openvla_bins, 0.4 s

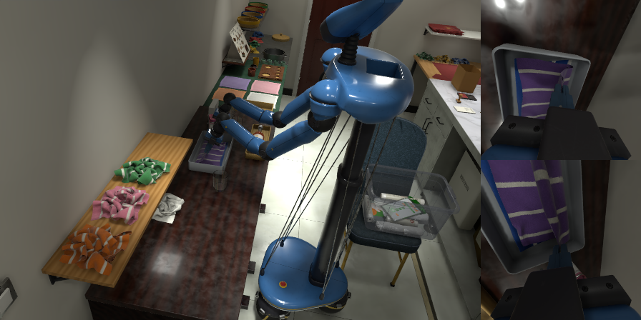R -155 -196 2243, -42 72 56, -90 -41 -15, 3. L -186 -54 2035, -43 71 56, -90 -42 -15, 3. Base. Camera 1247, 7 -82 -57

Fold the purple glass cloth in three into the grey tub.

141 141 134 127 134 119 16 141 142 134 126 135 118 0 128 128 128
